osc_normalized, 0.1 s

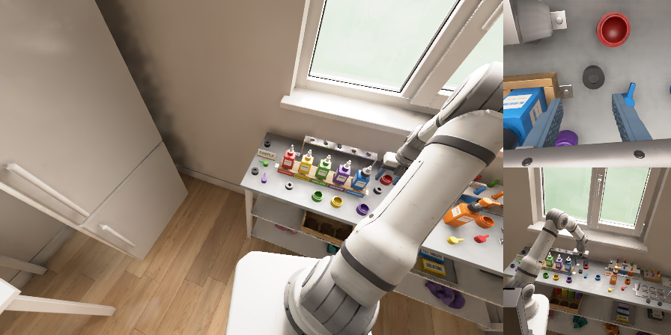R 514 -322 95, 0 0 -100, -25 -97 0, 54. Base. Camera -1 158 750, 61 7 -79, 12 -99 0

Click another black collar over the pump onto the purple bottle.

[0.005, -0.017, -0.086, 0.000, 0.000, 0.000, 0.03, 0.000, 0.000, 0.000]
